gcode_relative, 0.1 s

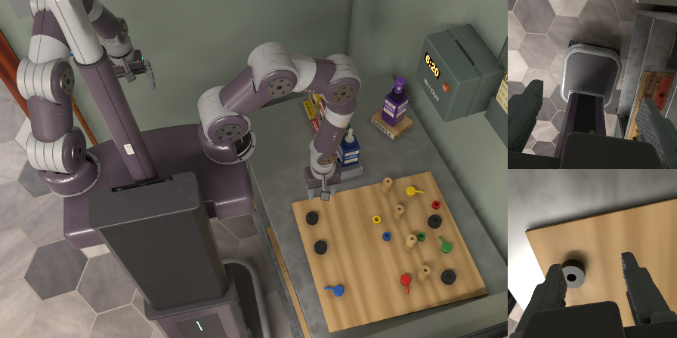R 75 -433 94, 0 0 -100, 0 -100 0, 57. L 411 47 336, 0 0 -100, 0 -100 0, 94. Base. Camera -714 -186 1511, 54 -4 -84, -19 -98 -8

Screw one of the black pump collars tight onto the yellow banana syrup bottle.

T1 G91 G1 X-10.7 Y9.8 Z-8.4 A-0.1 B0.0 C5.7 S56.9
